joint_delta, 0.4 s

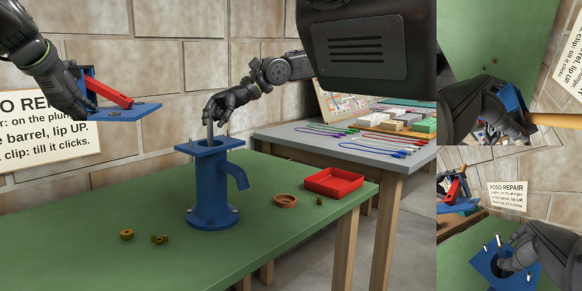R joints 67 38 -89 105 66 -26 62, 483 41 249, -28 65 -71, 92 40 0, 19, tips 13 17 105, 13 61 106, 5 36 62, -8 34 56, -18 33 50. L joints 97 89 -108 109 119 -37 144, 517 333 349, 75 -66 -7, 12 3 99, 81, tips 13 10 103, 19 -95 102, 4 -94 105, -9 -96 100, -24 -82 89. Torso joints 800. Base. Camera -193 462 414, 81 -52 -27, -55 -84 -2

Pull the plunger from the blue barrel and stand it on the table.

R491493507507471491525498t500501500i500499500m500500500r500501500l500500500 L501501502499515494498497t503457500i497547504m500532500r500523505 B500500500
